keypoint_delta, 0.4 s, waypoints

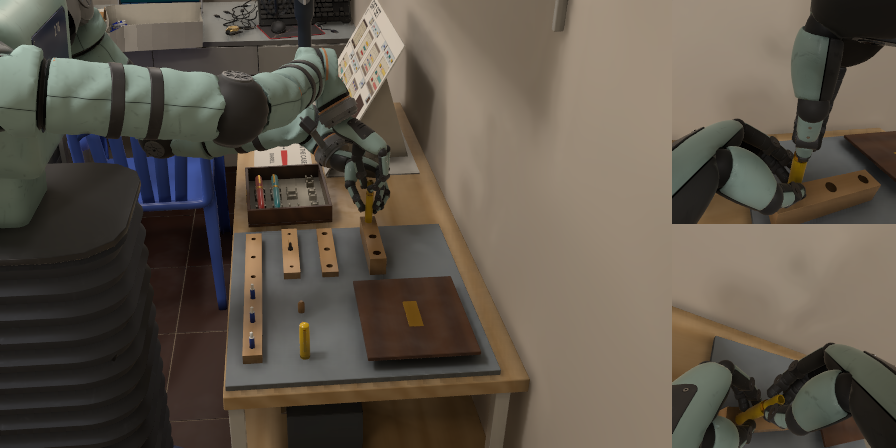R 54 551 1136, 0 100 0, 84 0 -54, 4, tips 12 31 104, 20 48 106, 5 46 105. L 54 595 1142, 7 57 -82, -100 0 -9, 8, tips 13 -29 104, 21 -50 106, 6 -49 105. Base. Camera 661, 0 48 88, 100 0 0

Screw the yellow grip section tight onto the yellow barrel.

R500501498489500479511500522t500496500i500505500m500505500 L500500499492500499508500501t500504500i500495499m500495500
